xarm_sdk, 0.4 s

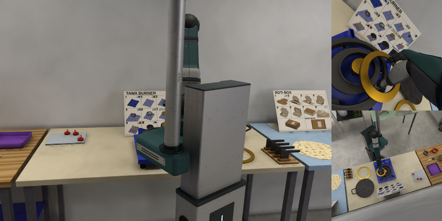R 415 -242 971, 0 -1 -100, 81 -58 0, 83, tips 18 8 128, 22 107 124, 4 105 125. Base. Camera -761 751 1464, 76 -59 -26, -61 -79 3
arm.set_servo_cartesian([415.4, -242.1, 970.7, 179.9, 0.4, 54.4])
arm.set_gripper_position(733)
arm.move_thumb(17.8, 8.0, 127.5)
arm.move_index(22.1, 106.6, 123.9)
arm.move_middle(4.0, 105.0, 125.3)
base.move(0.0, 0.0, 0.0)

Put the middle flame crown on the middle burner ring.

arm.set_servo_cartesian([442.8, -184.4, 963.7, 179.9, -0.1, 62.1])
arm.set_gripper_position(850)
arm.move_thumb(22.6, -39.7, 107.4)
arm.move_index(29.1, 124.6, 113.9)
arm.move_middle(-5.4, 140.3, 109.5)
